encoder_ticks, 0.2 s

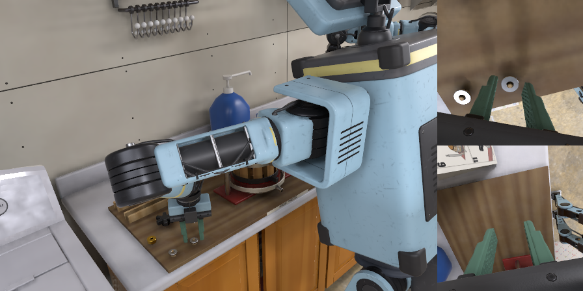R joints 134 70 -115 112 -78 90 -51, 401 -378 265, -1 1 -100, -100 -2 1, 38. L joints 105 77 -124 125 -110 64 23, 310 372 38, 1 0 -100, -50 -87 0, 34. Torso joints 497. Base. Camera -395 777 679, 73 -54 -42, -62 -78 -8
3575,2842,735,3324,1160,3075,1465,38,3242,2925,632,3473,798,2772,2306,34,497,0,0,2048

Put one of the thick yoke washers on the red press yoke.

3575,2842,735,3324,1160,3075,1465,38,3194,2920,666,3464,783,2765,2311,34,497,0,0,2048
